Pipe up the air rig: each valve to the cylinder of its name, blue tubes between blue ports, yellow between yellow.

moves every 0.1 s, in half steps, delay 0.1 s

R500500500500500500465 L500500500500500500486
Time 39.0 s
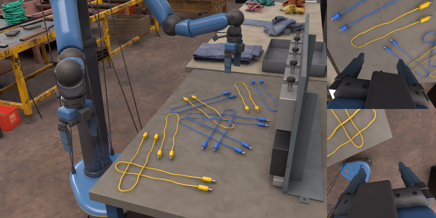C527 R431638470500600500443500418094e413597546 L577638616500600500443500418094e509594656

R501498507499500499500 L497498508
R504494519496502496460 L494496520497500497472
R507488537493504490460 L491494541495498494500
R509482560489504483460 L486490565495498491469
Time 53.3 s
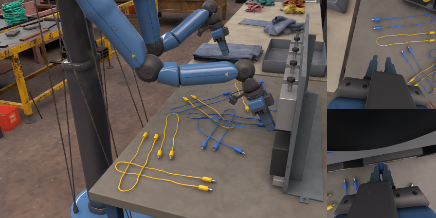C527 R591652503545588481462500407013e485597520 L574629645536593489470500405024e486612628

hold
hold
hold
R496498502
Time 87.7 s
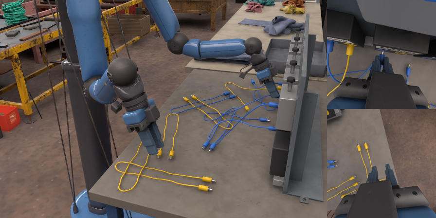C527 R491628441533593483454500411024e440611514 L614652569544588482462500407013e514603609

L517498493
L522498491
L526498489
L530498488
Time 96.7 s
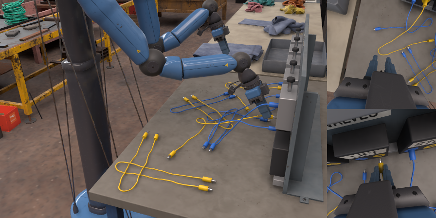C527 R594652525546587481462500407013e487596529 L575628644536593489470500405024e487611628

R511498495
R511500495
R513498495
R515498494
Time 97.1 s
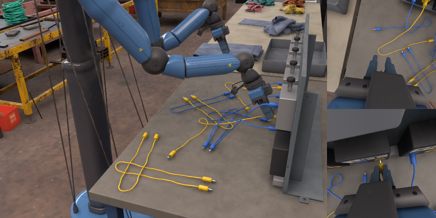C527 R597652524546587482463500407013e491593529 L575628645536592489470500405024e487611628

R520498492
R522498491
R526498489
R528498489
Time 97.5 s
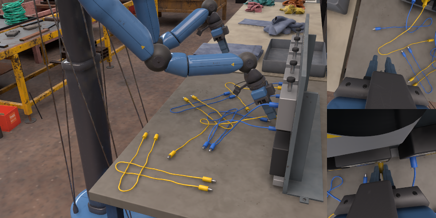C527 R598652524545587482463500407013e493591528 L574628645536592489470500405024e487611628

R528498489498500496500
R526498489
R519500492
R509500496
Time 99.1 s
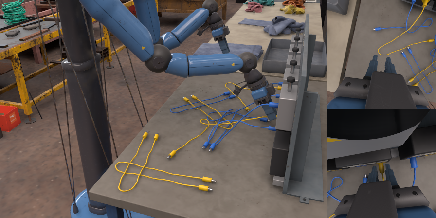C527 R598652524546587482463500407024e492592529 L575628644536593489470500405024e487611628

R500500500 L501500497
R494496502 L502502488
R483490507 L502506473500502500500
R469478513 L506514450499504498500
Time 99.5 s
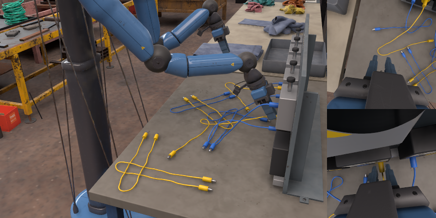C527 R598652524546587482463500407024e492592529 L575628643536593489470500405024e487611628

R455468516 L508518430498506496500
R446454516500502500500 L508522415498508496500
R440446512501502502500 L511524407498508496500
R435450494502502504500 L513526404498506496500
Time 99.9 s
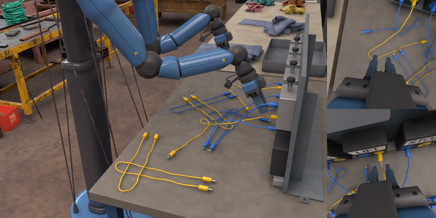C527 R589644527546587481463500407024e483599529 L577633629537592487466500406024e483612625

R432460472 L513526404498506496500
R429476447501502502500 L513526404497508497500
R424488432502504504500 L513526404497508497500
R424492425 L514524403498508496500
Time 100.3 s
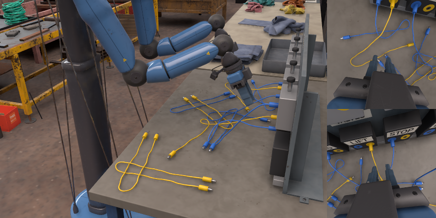C527 R574636522544588482462500408024e471605527 L580639607539591484461500408024e482612624

R424494425500502504500 L513524404498508496500
R424494425500502504500 L515526405497508497500
R424494425502504504500 L518526406496508495500
R424494425 L518526406496508495500
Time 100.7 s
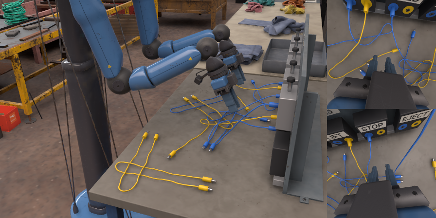C527 R556634505542589482460500408024e457609522 L583645586540590481456500410024e486612621

R424494425501502502500 L520526407497508497500
R424494425500502504500 L525526408498508496500
R424494425500502504500 L527526409498508496500
R424494425502504504500 L528524415497508497500
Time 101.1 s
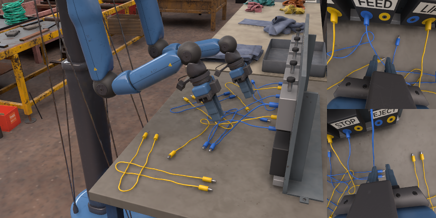C527 R539632489540590482459500409024e446611521 L588651565541588477450500413024e493610615

R427494426 L526520427497508497500
R425494427499502503500 L520514449498506496500
R425492427500502504500 L513508469
R425492427502504504500 L505504487
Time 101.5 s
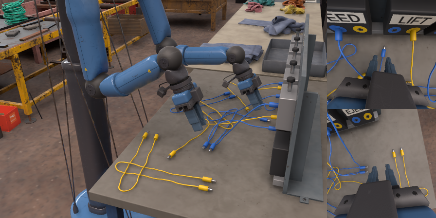C527 R522631472538591482457500410024e439612522 L593656549542587473446500416024e501607608

R424492425
R424492425499502503500
R427492426500502504500
R431494431
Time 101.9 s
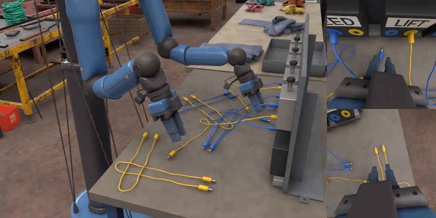C527 R505629456536592482456500410024e439612520 L594656547542587473446500416024e502607607

R438494439502502504500
R456496455
R474498474499502503500
R488498487
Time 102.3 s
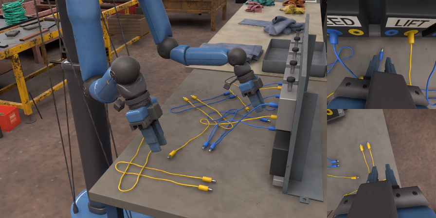C527 R492628443534593483455501411024e440612515 L594656547542587473446500416024e502607607

hold
hold
hold
L501506497
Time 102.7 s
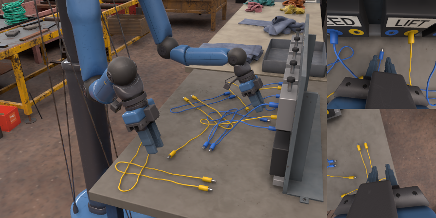C527 R490628441533593482454500411024e440611514 L594656547542587473446500416024e502607607

L503516497500502500500
L507526495501502502500
L508534494
L508532494
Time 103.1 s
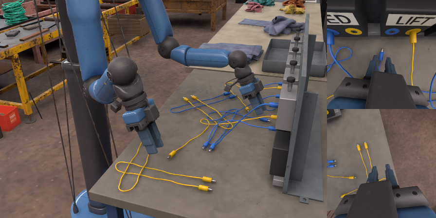C527 R490628441533593482454499411024e440611515 L595661546541587473445500417024e504606606

L507526495
L504518498
L502510499
L500504500
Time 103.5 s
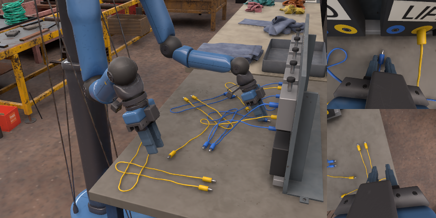C527 R491628441533593482454499411024e440611515 L596666545541587473445500417024e506605605

hold
L500500500500500500476
hold
hold
hold
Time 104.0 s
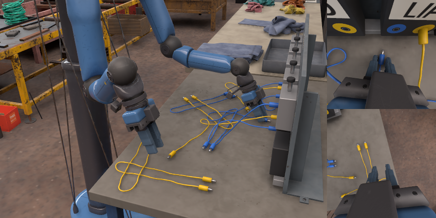C527 R490628441533593482454499411024e440611515 L596667545541587473445500417023e506605605

hold
hold
L500498500
L498492501
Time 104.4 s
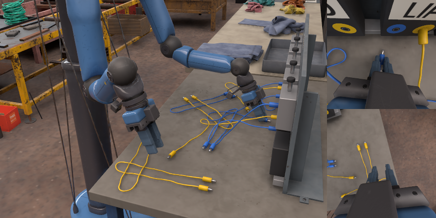C527 R490628441533593482454499411024e440611515 L596667545541587473445500417013e506605605

L495482504
L490464508
L485444511
L477428507500496500500
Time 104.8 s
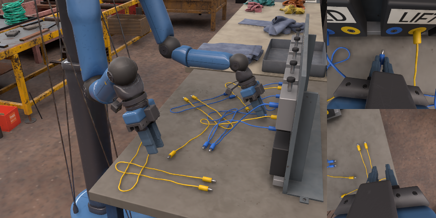C527 R491628441533593482454499411024e440611515 L595661546541587473445500417013e504606606

L472418501501494502500
L468418485501492502500
L466420464500492500500
L466426445500492500500
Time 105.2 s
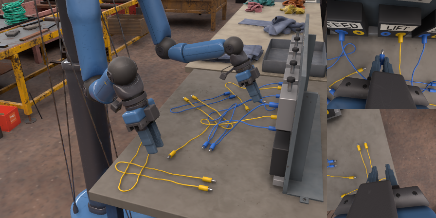C527 R490628441533593482454499411024e440611515 L587640543542587475450500414013e500607605

L467432431500490500500
L472436425500490500500
L474436422500490500500
L479436422500490500500
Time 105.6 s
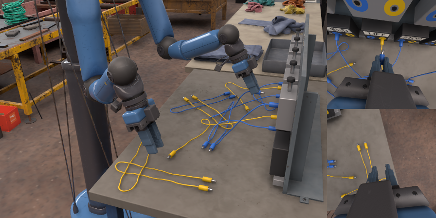C527 R490628441533593482454499411024e440611515 L581627529544587478456500410013e503604598

L486438424498492501500
L496446428497494499500
L509458438499496498500
L520472455
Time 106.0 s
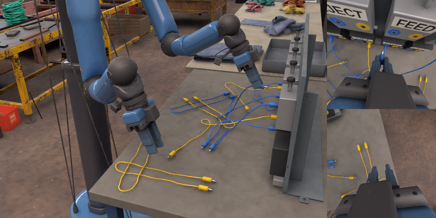C527 R490628441533593482454499411024e440611515 L579615513546587481461500408013e507597584

L528486469
L525494483
L517498493
L508500499
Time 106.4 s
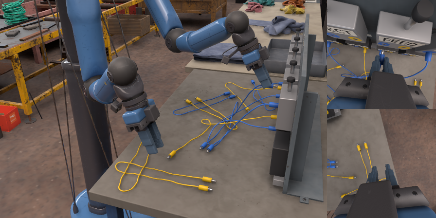C527 R491628441533593482454499411024e440611515 L585612507546587481461500408013e512590577

L502498499500498500500
hold
hold
hold
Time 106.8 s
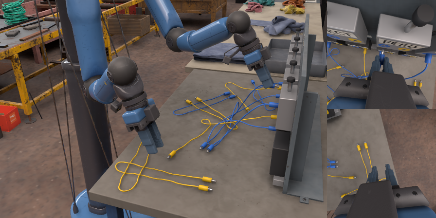C527 R490628441533593482454499411024e440611515 L585612506546587481462500407013e513590577

hold
L504498498
L509498496501500502500
L511498495
L511500495
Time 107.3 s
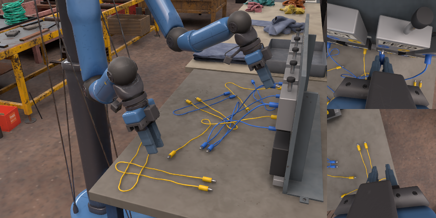C527 R490628441533593482454499411024e440611515 L586612506546587481462500407013e514589576

L511500495
L511498495
L513498495
L517498493
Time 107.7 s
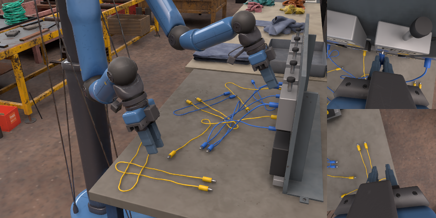C527 R490628441533593482454499411024e440611515 L589612505545587482462500407013e516586575

L520498492
L524498490
L528498489
L531498487
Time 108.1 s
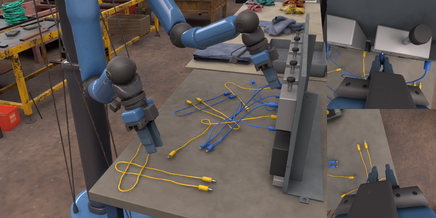C527 R490628441533593482454499411024e440611515 L591612504544588482462500407013e517584573

hold
hold
L519498492
L509498496
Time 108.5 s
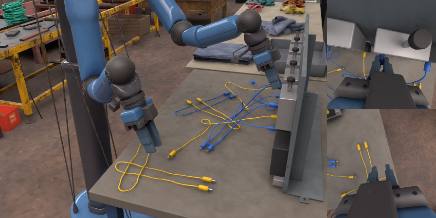C527 R489627442533593482454499411024e440611515 L591612504543589483462501407013e518583573

L502498499
L498498501
L498498501
L498498501
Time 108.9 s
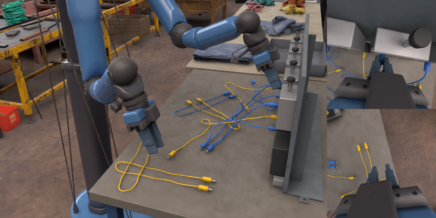C527 R491628441533593482454499411024e440611514 L591612504544588482462500407013e517585574

hold
hold
L498498501500500500511
hold
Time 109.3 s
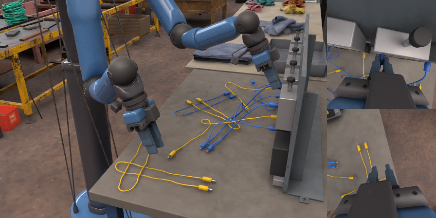C527 R491628441533593482454499411024e440611514 L591612504545587482462500407013e517585574

hold
hold
L496498502
L493496503
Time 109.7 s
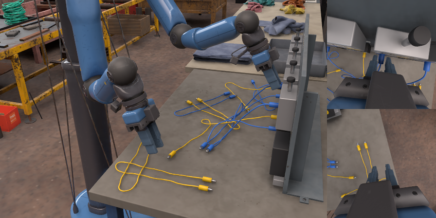C527 R490628441533593482454499411024e440611515 L591612504545587482462500407024e517585574

L486492508
L476486521500498500500
L471484536500492500500
R498498501 L478488557498482501500
